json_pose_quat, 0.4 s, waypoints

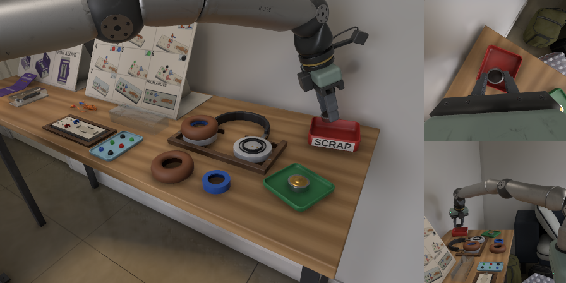R 671 -504 71, 20 -28 -94, -81 -58 0, 37. Camera 29 -608 374, 70 48 -53, 53 -84 -6
{"arm": {"position": [0.671, -0.504, 0.071], "rotation": [0.080, 0.877, -0.449, 0.153], "gripper": 0.037}}

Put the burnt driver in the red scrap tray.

{"arm": {"position": [0.671, -0.504, 0.065], "gripper": 0.000}}
